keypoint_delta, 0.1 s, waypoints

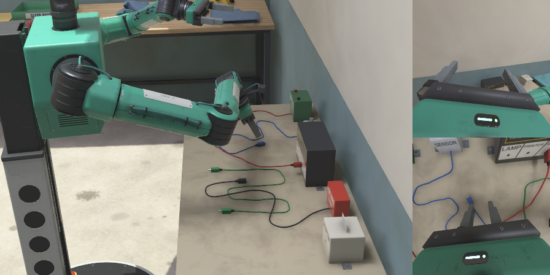R 144 913 1854, 45 89 4, 10 -1 -99, 33. L 44 513 1933, 95 7 -31, -32 11 -94, 110. Camera 993, -2 45 89, 100 4 0

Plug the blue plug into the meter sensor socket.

R492526534500500496500500505 L501500500500501500500501500
